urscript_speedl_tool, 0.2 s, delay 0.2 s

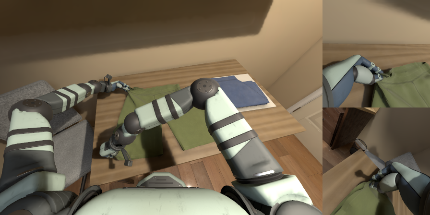R -216 566 131, -1 100 0, -99 -1 -15, 0, tips 10 32 104, 18 41 105, 2 41 106, -11 38 102. L -208 559 538, 87 50 0, 19 -32 -93, 0, tips 9 -33 105, 18 -40 105, 3 -43 107, -10 -38 102. Base. Head 0 55. Camera 1402, 0 82 57, 100 0 0

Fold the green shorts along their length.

speedl(in_tool([-0.016, -0.065, -0.117, -0.36, -0.02, 0.14]), a=5) # right
rq_move(255) # right
set_thumb([0.000, 0.000, 0.000]) # right
set_index([0.000, 0.000, 0.000]) # right
set_middle([0.000, 0.000, 0.000]) # right
set_ring([0.000, 0.000, 0.000]) # right
speedl(in_tool([0.056, 0.007, -0.005, 0.41, -0.36, 0.04]), a=5) # left
rq_move(255) # left
set_thumb([0.000, 0.000, 0.000]) # left
set_index([0.000, 0.000, 0.000]) # left
set_middle([0.000, 0.000, 0.000]) # left
set_ring([0.000, 0.000, 0.000]) # left
set_base([0.000, 0.000, 0.00])
set_head([0.00, 0.00])
